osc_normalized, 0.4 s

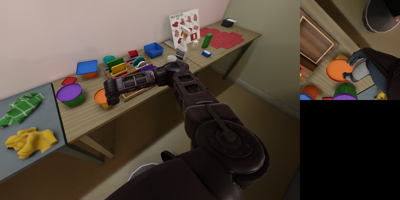R 566 -99 138, 91 6 -41, -42 4 -91, 28, tips 13 19 104, 20 60 105, 6 60 105, -8 34 55, -18 33 50. Base. Head -36 53. Camera 111 -45 628, 48 -35 -80, -59 -81 0

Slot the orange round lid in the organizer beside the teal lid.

[-0.008, 0.057, 0.001, -0.085, 0.002, 0.164, 0.30, 0.000, 0.000, 0.000, 0.000, 0.000, 0.000, 0.000, 0.000, 0.000, 0.000, 0.000, 0.000, 0.000, 0.000, 0.000, 0.000, 0.000, 0.000, 0.000, 0.000]
